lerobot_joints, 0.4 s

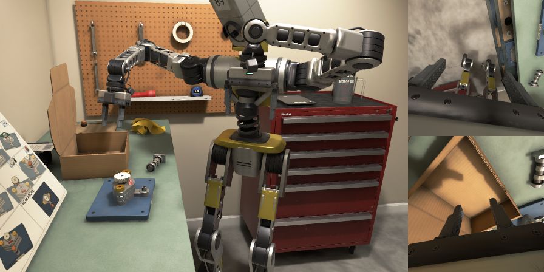R joints 60 116 -66 129 -87 65 9, 294 -444 142, 28 0 -96, -12 99 -3, 51. L joints 114 32 -91 102 -68 97 -109, 402 103 267, 0 0 -100, 0 -100 0, 110. Torso joints 423. Base. Camera 1230 305 472, -88 -36 -31, -38 93 1
{"right_j1.pos": 60.3, "right_j2.pos": 115.6, "right_j3.pos": -65.7, "right_j4.pos": 128.6, "right_j5.pos": -86.6, "right_j6.pos": 64.5, "right_j7.pos": 9.5, "right_grip.pos": 47, "left_j1.pos": 114.1, "left_j2.pos": 32.5, "left_j3.pos": -91.4, "left_j4.pos": 101.9, "left_j5.pos": -67.7, "left_j6.pos": 97.0, "left_j7.pos": -109.4, "left_grip.pos": 100, "t1.pos": 423.2, "forward.pos": 0.0, "left.pos": 0.0, "turn_left.pos": 0.0}

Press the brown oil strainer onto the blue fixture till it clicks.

{"right_j1.pos": 63.3, "right_j2.pos": 130.6, "right_j3.pos": -74.9, "right_j4.pos": 125.8, "right_j5.pos": -81.8, "right_j6.pos": 57.0, "right_j7.pos": 7.7, "right_grip.pos": 47, "left_j1.pos": 114.0, "left_j2.pos": 32.5, "left_j3.pos": -91.5, "left_j4.pos": 102.0, "left_j5.pos": -67.7, "left_j6.pos": 96.9, "left_j7.pos": -109.4, "left_grip.pos": 100, "t1.pos": 423.6, "forward.pos": 0.0, "left.pos": 0.0, "turn_left.pos": 0.0}
